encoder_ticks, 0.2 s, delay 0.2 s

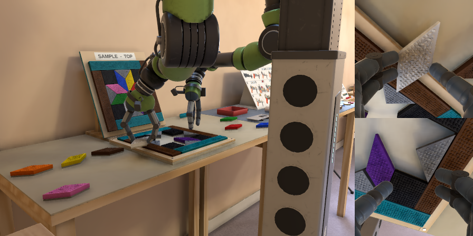R joints 16 -19 106 35 -108 62, 304 -221 63, 0 0 -100, 29 -96 0, 52, tips 0 -35 146, 12 34 147, -12 34 147. L joints -48 -9 96 -39 -78 -100, 358 18 54, 0 -1 -100, 89 46 0, 37, tips 0 28 145, 12 -26 147, -12 -26 146. Torso joints 816. Base. Camera -226 751 303, 51 -84 -20, -85 -52 0
2225,1833,3251,2441,824,2754,52,0,-35,146,12,34,147,-12,34,147,1507,1944,3141,1601,1165,915,37,0,28,145,12,-26,147,-12,-26,146,816,0,0,2048

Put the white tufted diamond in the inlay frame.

2557,1899,3199,2467,864,2841,52,0,-36,146,12,33,147,-12,33,147,1353,2170,2880,1688,807,1436,22,0,18,143,12,-18,145,-12,-20,145,816,0,0,2048
